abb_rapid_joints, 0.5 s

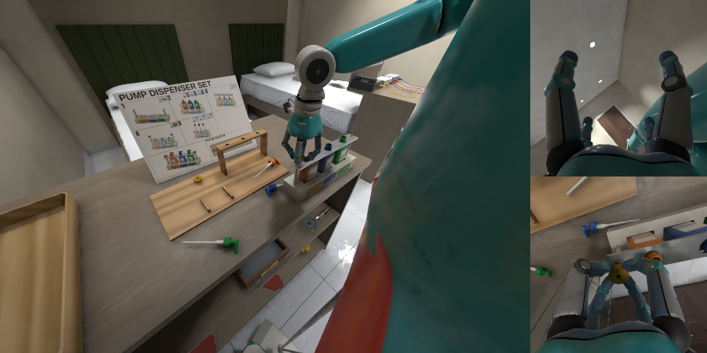R joints 11 79 -40 116 65 -70 -158, 302 -441 929, 0 -1 -100, -96 -29 0, 21, tips 0 -17 122, 17 0 121, 0 17 122, -17 0 121. L joints 43 -7 2 118 -39 73 -116, 229 105 1492, -71 -41 57, -59 79 -17, 126, tips 0 73 123, 73 0 123, 0 -73 123, -73 0 123. Torso joints 609. Base. Head -52 41. Camera 128 -66 1211, 46 -59 -66, -78 -62 0
T_ROB_R: MoveAbsJ [11.0,79.0,-40.2,116.2,65.5,-69.5,-157.8], vmax, fine, tool0;
T_ROB_R: g_MoveTo 20.8;
T_ROB_R: Set_thumb [0.0,-17.0,122.0];
T_ROB_R: Set_index [17.3,0.0,121.3];
T_ROB_R: Set_middle [0.0,17.2,121.8];
T_ROB_R: Set_ring [-17.0,0.0,121.4];
T_ROB_L: MoveAbsJ [42.9,-7.0,2.1,118.0,-38.8,73.1,-116.1], vmax, fine, tool0;
T_ROB_L: g_MoveTo 126.1;
T_ROB_L: Set_thumb [0.0,72.7,123.1];
T_ROB_L: Set_index [72.8,0.0,123.1];
T_ROB_L: Set_middle [0.0,-72.8,123.1];
T_ROB_L: Set_ring [-72.8,0.0,123.1];
Set_torso [609.0];
Set_base [0.0,0.0,0.0];
Set_head [-51.7,41.4];

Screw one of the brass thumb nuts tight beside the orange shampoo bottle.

T_ROB_R: MoveAbsJ [11.0,78.2,-40.7,115.5,64.7,-69.2,-157.9], vmax, fine, tool0;
T_ROB_R: g_MoveTo 5.8;
T_ROB_R: Set_thumb [0.0,3.0,110.0];
T_ROB_R: Set_index [-9.7,-1.0,105.3];
T_ROB_R: Set_middle [0.0,-10.8,103.7];
T_ROB_R: Set_ring [10.0,-1.0,104.4];
Set_base [0.0,-0.1,0.0];
Set_head [-51.6,41.3];
